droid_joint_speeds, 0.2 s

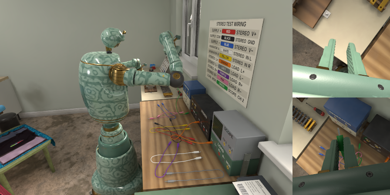R joints 87 36 -38 116 120 -134 88, 514 -162 450, 58 28 -77, 42 -91 -1, 11. L joints 42 63 -38 126 86 -106 82, 465 316 175, 40 2 -91, 1 -100 -2, 23. Torso joints 314. Base. Camera -194 -1170 707, 37 84 -41, 90 -43 -7

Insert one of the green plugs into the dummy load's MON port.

[0.34, -0.01, -0.03, -0.15, 0.08, 0.02, 0.05, 1.00, 0.00, 0.00, 0.00, 0.00, 0.00, 0.00, 0.00, 0.80, -0.001, 0.000, 0.000, 0.00]
